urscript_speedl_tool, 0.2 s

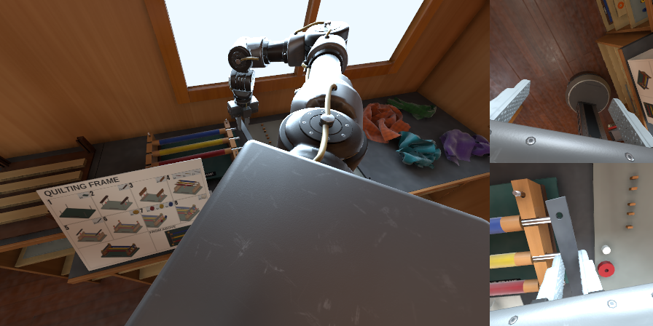R -7 547 613, 0 100 0, 93 0 37, 21. L -585 278 -161, 0 100 0, 44 0 90, 110. Base. Head -64 53. Camera 695, 0 80 61, 100 0 0

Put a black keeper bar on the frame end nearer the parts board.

speedl(in_tool([0.094, -0.043, -0.002, 0.00, -0.02, 0.38]), a=5) # right
rq_move(255) # right
speedl(in_tool([0.000, 0.000, 0.000, 0.00, 0.00, 0.00]), a=5) # left
rq_move(0) # left
set_base([0.000, 0.000, 0.00])
set_head([0.00, 0.00])
